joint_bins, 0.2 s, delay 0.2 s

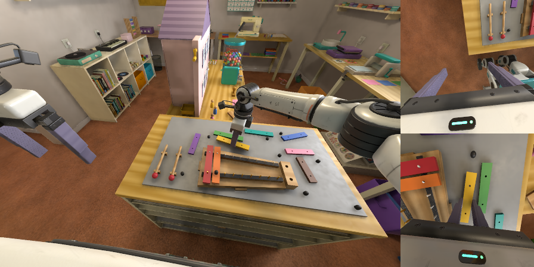R joints 87 11 -105 54 -84 76 -30, 585 -97 36, 0 0 -100, 95 -30 0, 27. L joints 128 88 -100 128 109 -111 43, 293 373 259, 0 0 -100, 0 -100 0, 128. Torso joints 365. Base. Head 8 47. Camera 150 11 534, 68 9 -73, 13 -99 0

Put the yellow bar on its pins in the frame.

138 132 124 143 135 130 164 0 128 128 128 128 128 128 128 255 128 128 128 128 128 128
